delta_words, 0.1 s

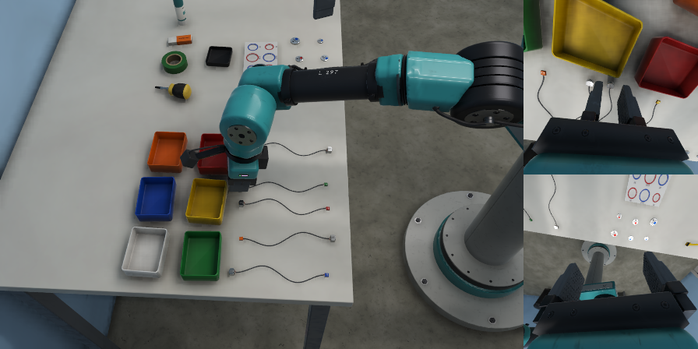R 78 596 806, 0 100 0, -30 0 95, 94. L -79 804 513, -16 99 -1, -7 -1 100, 27. Camera 849, -3 84 54, 100 4 0

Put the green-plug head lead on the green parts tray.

L left 1 down 5
